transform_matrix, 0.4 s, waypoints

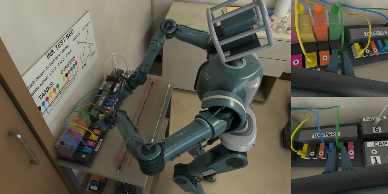R 594 12 77, 71 13 -69, 18 -98 0, 10. L 593 208 78, 67 -24 -70, -34 -94 0, 10. Base. Camera 142 836 986, 22 -67 -71, -96 -28 -3
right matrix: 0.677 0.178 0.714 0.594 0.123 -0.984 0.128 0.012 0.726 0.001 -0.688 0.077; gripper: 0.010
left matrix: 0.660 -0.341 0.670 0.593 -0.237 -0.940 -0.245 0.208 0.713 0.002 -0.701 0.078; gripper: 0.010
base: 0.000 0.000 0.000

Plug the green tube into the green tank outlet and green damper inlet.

right matrix: 0.675 0.178 0.716 0.594 0.123 -0.984 0.129 0.013 0.727 0.001 -0.686 0.065; gripper: 0.000
left matrix: 0.659 -0.340 0.671 0.594 -0.238 -0.940 -0.244 0.208 0.714 0.001 -0.700 0.066; gripper: 0.000
